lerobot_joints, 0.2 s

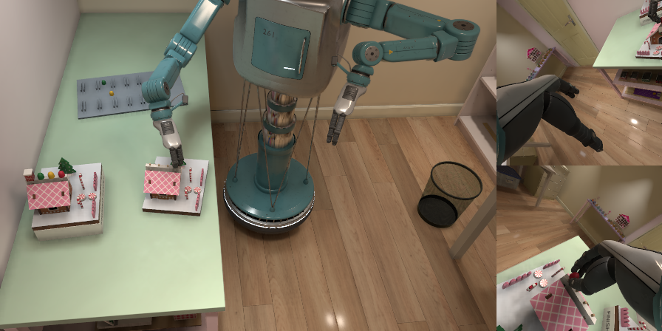R joints 49 16 -28 67 50 -64 -27, 615 -139 158, 6 8 -100, 72 68 9, 10, tips 16 35 124, 24 60 125, 7 60 125. L joints 118 78 -114 137 60 -68 66, 412 294 313, 0 0 -100, -100 0 0, 96, tips 15 12 123, 21 -106 124, 4 -106 125. Torso joints 379. Base. Camera 1407 399 1162, -64 -24 -73, -40 91 6
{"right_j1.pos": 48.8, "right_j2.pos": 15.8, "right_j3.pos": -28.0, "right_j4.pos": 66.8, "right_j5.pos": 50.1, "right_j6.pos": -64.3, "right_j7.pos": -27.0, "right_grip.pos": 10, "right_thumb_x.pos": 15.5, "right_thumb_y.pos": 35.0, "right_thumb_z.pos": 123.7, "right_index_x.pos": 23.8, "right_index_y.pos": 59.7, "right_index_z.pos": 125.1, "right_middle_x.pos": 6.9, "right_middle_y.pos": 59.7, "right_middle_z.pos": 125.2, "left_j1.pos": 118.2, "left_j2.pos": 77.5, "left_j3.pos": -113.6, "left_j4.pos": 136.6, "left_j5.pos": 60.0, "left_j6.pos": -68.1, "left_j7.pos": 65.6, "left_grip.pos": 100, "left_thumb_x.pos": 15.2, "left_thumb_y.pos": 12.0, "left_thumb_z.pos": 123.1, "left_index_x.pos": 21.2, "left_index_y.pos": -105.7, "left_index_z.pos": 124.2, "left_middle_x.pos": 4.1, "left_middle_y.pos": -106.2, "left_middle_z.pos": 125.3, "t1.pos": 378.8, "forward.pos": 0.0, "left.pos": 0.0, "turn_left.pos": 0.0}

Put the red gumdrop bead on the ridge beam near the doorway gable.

{"right_j1.pos": 49.2, "right_j2.pos": 15.6, "right_j3.pos": -28.7, "right_j4.pos": 66.2, "right_j5.pos": 49.4, "right_j6.pos": -64.8, "right_j7.pos": -26.7, "right_grip.pos": 0, "right_thumb_x.pos": 16.9, "right_thumb_y.pos": 40.7, "right_thumb_z.pos": 122.3, "right_index_x.pos": 22.8, "right_index_y.pos": 55.0, "right_index_z.pos": 123.5, "right_middle_x.pos": 6.9, "right_middle_y.pos": 58.5, "right_middle_z.pos": 124.8, "left_j1.pos": 118.2, "left_j2.pos": 77.5, "left_j3.pos": -113.6, "left_j4.pos": 136.6, "left_j5.pos": 60.0, "left_j6.pos": -68.1, "left_j7.pos": 65.6, "left_grip.pos": 100, "left_thumb_x.pos": 15.1, "left_thumb_y.pos": 12.0, "left_thumb_z.pos": 123.1, "left_index_x.pos": 21.2, "left_index_y.pos": -105.7, "left_index_z.pos": 124.2, "left_middle_x.pos": 4.1, "left_middle_y.pos": -106.2, "left_middle_z.pos": 125.3, "t1.pos": 378.8, "forward.pos": -0.1, "left.pos": 0.1, "turn_left.pos": 0.0}
